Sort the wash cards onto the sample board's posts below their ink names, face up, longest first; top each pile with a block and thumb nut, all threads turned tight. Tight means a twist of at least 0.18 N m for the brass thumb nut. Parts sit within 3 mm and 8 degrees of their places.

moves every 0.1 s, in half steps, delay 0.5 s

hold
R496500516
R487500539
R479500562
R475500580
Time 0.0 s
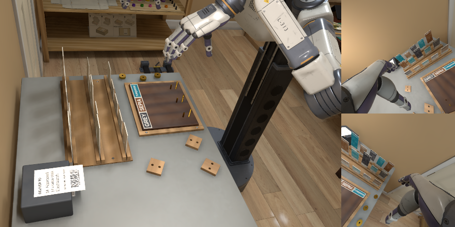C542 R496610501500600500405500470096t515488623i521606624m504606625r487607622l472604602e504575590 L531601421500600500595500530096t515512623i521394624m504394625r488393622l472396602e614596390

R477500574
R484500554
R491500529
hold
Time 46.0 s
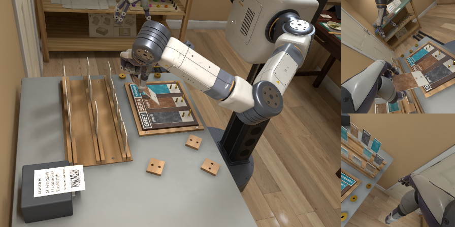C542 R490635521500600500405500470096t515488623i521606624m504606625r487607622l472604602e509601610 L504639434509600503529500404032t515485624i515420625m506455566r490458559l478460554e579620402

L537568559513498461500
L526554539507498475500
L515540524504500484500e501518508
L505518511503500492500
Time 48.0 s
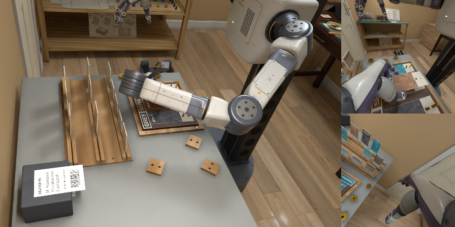C542 R490635520500600500405500470096t515488623i521606624m504606625r487607622l472604602e509601610 L522669460561576520530501405032t515485624i515420625m506455566r490458559l478460554e576639410

L498520500500500498500t499494499
L500512500
hold
L500500500
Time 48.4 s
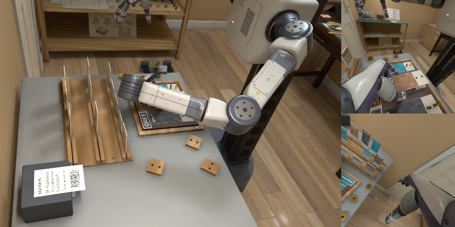C542 R490635520500600500405500470096t515488623i521606624m504606625r487607622l472604602e509601610 L522673459563575521530501405032t516485624i515420626m506455566r490458559l478460554e576640411

hold
hold
hold
Lt500497500i500503500
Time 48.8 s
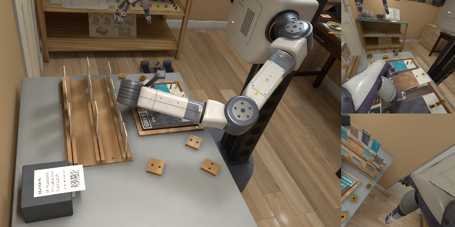C542 R490635521500600500405500470096t515488623i521606624m504606625r487607622l472604602e509601610 L522676459564574521530501405032t515485624i515420626m506455566r490458559l478460554e576641412

Lt501500500i500501500
L500494500t500502500i500498500
L498484500500500504500t500504500i500496500
L496474500497500506500t500506500i500494500m500500502r500500502l500500501
L492468499497500510500i500496500m500501505r500502503l501501503
L468452496493500525500t500503500m500501505r500502503l501501504
L440438493487500543500m500501505r500501503l500501504e483458492
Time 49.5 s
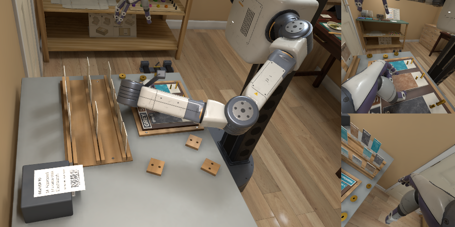C542 R490635520500600500405500470096t515488623i521606624m504606625r487607622l472604602e509601610 L522676459564574521530501405034t515486624i515420626m506455566r490458559l478460554e576641412

L420440493482500554500m500500503l500500502e476452495
L414452492481500558500m500500502r500500502l500500501e480460498
L412462492481500562500r500500502
L413468490478500564500m500500501
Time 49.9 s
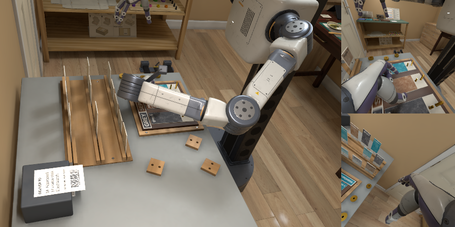C542 R490635520500600500405500470096t515488623i521606624m504606625r487607622l472604602e509601610 L521671459559578520530501405042t515492624i515414626m506456570r490460562l479460556e575638410

L414474492478500564500
L416478492481500562500l500500501
L414484492481500562500
L413488490480500564500
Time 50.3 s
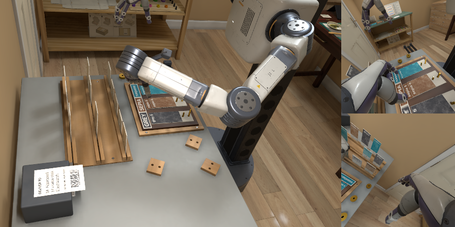C542 R490635521500600500405500470096t515488623i521606624m504606625r487607622l472604602e509601610 L503660457525597509530501404042t515493624i515414626m506457574r490460565l478461559e571630410

L409490489480500564500
L405494489481500562500
L413500490484500552500e490518515
L423504491487500543500
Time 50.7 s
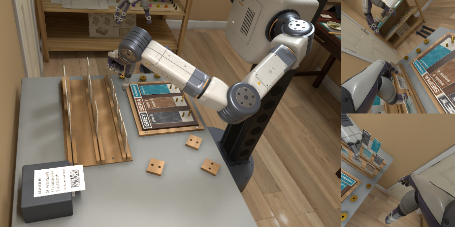C542 R490635521500600500405500470096t515488623i521606624m504606625r487607622l472604602e509601610 L483654455480598494529500404042t515493624i515414626m506457574r490460566l478461559e571629410

L445508492491500529500
L464510494494500519500
L482508498
L494504499
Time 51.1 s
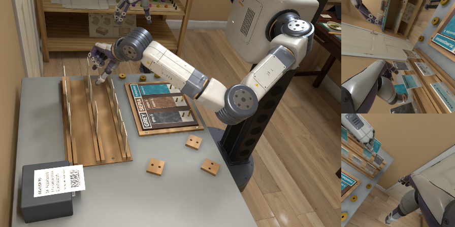C542 R490635520500600500405500470096t515488623i521606624m504606625r487607622l472604602e509601610 L465651453444581483529500404042t515493624i515414626m506457574r490460566l478461560e570632412

hold
hold
L488512497
L479520491500500502500
